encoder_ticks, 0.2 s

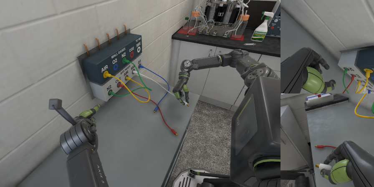R joints 39 77 -51 108 132 -68 -23, 315 -238 93, -57 42 -71, 61 79 -3, 2, tips 15 36 125, 16 62 126, 7 45 63, -10 43 56, -22 42 51. L joints 112 52 -110 89 -61 34 -87, 610 147 284, 15 -95 -27, -75 -29 60, 17, tips 15 -24 124, 15 -69 125, 7 -43 74, -10 -40 66, -21 -39 59. Torso joints 418. Base. Camera 266 400 694, 35 -66 -66, -90 -44 -4
2486,2926,1473,3273,3546,1272,1781,2,15,36,125,16,62,126,7,45,63,-10,43,56,-22,42,51,3318,2634,794,3063,1354,2432,1063,17,15,-24,124,15,-69,125,7,-43,74,-10,-40,66,-21,-39,59,418,0,0,2048

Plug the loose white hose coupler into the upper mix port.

2499,2965,1488,3285,3547,1314,1862,0,16,47,121,18,50,122,7,45,63,-10,43,56,-21,41,52,3318,2634,794,3063,1354,2432,1063,17,15,-24,124,15,-69,125,7,-43,74,-10,-41,65,-21,-39,59,418,0,0,2048
